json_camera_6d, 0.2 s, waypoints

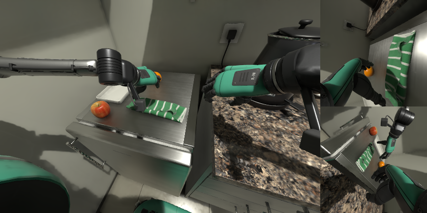R 183 -18 319, 29 25 92, -90 -26 35, 44, tips 15 17 125, 21 76 125, 4 76 125, -13 77 122, -27 79 109. L -60 -67 452, -22 28 93, -81 48 -33, 96, tips 15 12 123, 21 -105 124, 4 -106 125, -13 -107 122, -28 -103 103. Base. Camera 1212, -7 -71 -70
{"right": {"position": [0.183, -0.018, 0.319], "rotation": [-0.326, 0.934, -0.147, -0.899, -0.259, 0.352], "gripper": 0.044, "thumb": [0.015, 0.017, 0.125], "index": [0.021, 0.076, 0.125], "middle": [0.004, 0.076, 0.125], "ring": [-0.013, 0.077, 0.122], "little": [-0.027, 0.079, 0.109]}, "left": {"position": [-0.060, -0.067, 0.452], "rotation": [0.540, 0.832, -0.125, -0.813, 0.477, -0.334], "gripper": 0.096, "thumb": [0.015, 0.012, 0.123], "index": [0.021, -0.105, 0.124], "middle": [0.004, -0.106, 0.125], "ring": [-0.013, -0.107, 0.122], "little": [-0.028, -0.103, 0.103]}, "base": [0.000, 0.000, 0.000]}

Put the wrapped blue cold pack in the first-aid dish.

{"right": {"position": [0.189, -0.011, 0.294], "rotation": [-0.362, 0.909, -0.205, -0.892, -0.274, 0.360], "gripper": 0.044, "thumb": [0.015, 0.017, 0.125], "index": [0.021, 0.076, 0.125], "middle": [0.004, 0.076, 0.125], "ring": [-0.013, 0.077, 0.122], "little": [-0.027, 0.079, 0.109]}, "left": {"position": [-0.044, -0.060, 0.450], "rotation": [0.698, 0.707, -0.113, -0.667, 0.585, -0.460], "gripper": 0.096, "thumb": [0.015, 0.012, 0.123], "index": [0.021, -0.106, 0.124], "middle": [0.004, -0.106, 0.125], "ring": [-0.013, -0.107, 0.122], "little": [-0.028, -0.105, 0.103]}, "base": [0.000, 0.000, 0.000]}
